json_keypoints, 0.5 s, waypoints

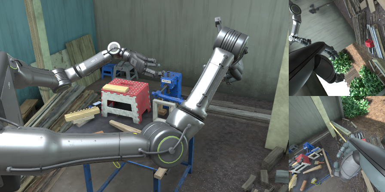R 806 -14 1403, -23 72 -65, 96 6 -27, 9, tips 21 37 128, 21 75 129, 8 52 89, -12 48 79, -26 47 71. L 791 458 1242, 97 -4 -25, 9 98 19, 65, tips 18 -14 148, 28 -97 149, 8 -98 149, -12 -48 79, -25 -47 71. Camera 281 -849 1796, 28 85 -45, 95 -32 -2
{"right": {"points": [833.9, -101.3, 1481.2, 792.1, -15.4, 1407.1, 820.1, -13.6, 1399.2], "thumb": [20.8, 36.6, 127.6], "index": [20.9, 75.1, 129.4], "middle": [7.5, 51.9, 88.6], "ring": [-11.9, 48.1, 78.8], "little": [-25.7, 46.7, 71.3]}, "left": {"points": [675.4, 462.5, 1272.5, 795.3, 499.5, 1250.5, 787.7, 415.9, 1234.4], "thumb": [18.1, -14.2, 148.2], "index": [28.0, -97.4, 149.1], "middle": [7.6, -97.6, 148.9], "ring": [-11.6, -47.9, 78.8], "little": [-24.9, -46.6, 71.0]}}

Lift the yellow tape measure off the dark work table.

{"right": {"points": [843.8, -113.0, 1415.0, 789.8, -31.3, 1344.1, 817.4, -25.7, 1335.7], "index": [20.6, 75.2, 129.4], "middle": [8.2, 52.0, 88.3], "ring": [-11.9, 48.2, 78.7], "little": [-24.9, 46.7, 71.0]}, "left": {"points": [675.1, 457.3, 1128.4, 772.9, 530.0, 1091.4, 801.6, 452.5, 1113.8], "thumb": [18.2, -13.9, 148.2], "index": [28.0, -97.7, 148.4], "middle": [7.5, -97.2, 149.1], "ring": [-11.7, -47.9, 78.8], "little": [-24.5, -46.6, 71.1]}}
